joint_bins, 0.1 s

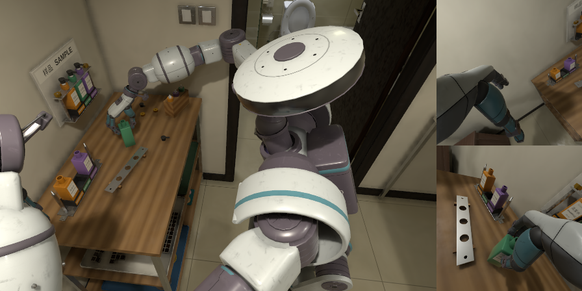R joints 117 64 -104 94 98 -41 -14, 776 -352 928, 0 0 -100, 77 64 0, 45, tips 22 25 153, 33 90 155, 9 90 154. L joints 100 57 -29 121 72 -113 46, 608 307 1306, 0 0 -100, -100 0 0, 119, tips 21 14 152, 30 -130 154, 6 -130 154. Torso joints 455. Base. Camera 157 497 1761, 14 -70 -70, -98 -20 1

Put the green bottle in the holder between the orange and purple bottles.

130 128 130 129 128 125 129 65 128 128 128 128 128 128 128 128 128 128 128 128 128 128 128 128 255 128 128 128 128 128 128 128 128 128 128 128 128 128
